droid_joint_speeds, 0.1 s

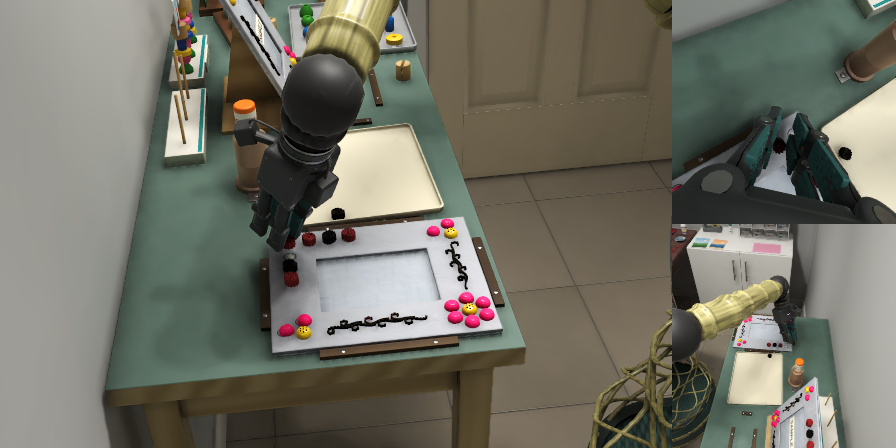R joints 120 6 71 99 95 82 -63, 699 170 875, 37 -20 -91, -47 -88 1, 18. Torso joints 423. Camera 409 1018 1510, 20 -79 -58, -98 -20 -6

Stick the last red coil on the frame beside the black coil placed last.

[-0.03, -0.02, -0.03, 0.00, -0.03, -0.03, 0.03, 0.87, 0.000]
